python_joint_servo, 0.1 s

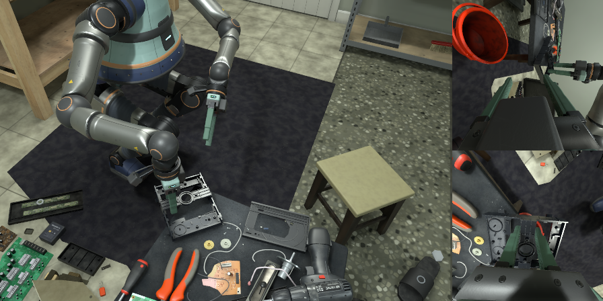R joints 39 64 -28 74 68 -97 -48, 434 -523 42, 1 1 -100, -71 70 0, 30. L joints 56 -4 -80 76 54 -34 91, 423 -271 59, 20 -83 -52, 12 -51 85, 68. Torso joints 9. Camera 766 -1006 865, -24 64 -73, 92 39 4
right.servo_j([0.683, 1.122, -0.489, 1.299, 1.178, -1.694, -0.838])
right.gripper.move(0.030)
left.servo_j([0.986, -0.070, -1.399, 1.334, 0.948, -0.596, 1.580])
left.gripper.move(0.068)
torso.move(0.009)

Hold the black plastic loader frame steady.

right.servo_j([0.657, 1.114, -0.474, 1.394, 1.178, -1.717, -0.633])
right.gripper.move(0.001)
left.servo_j([0.942, -0.057, -1.403, 1.306, 0.982, -0.460, 1.500])
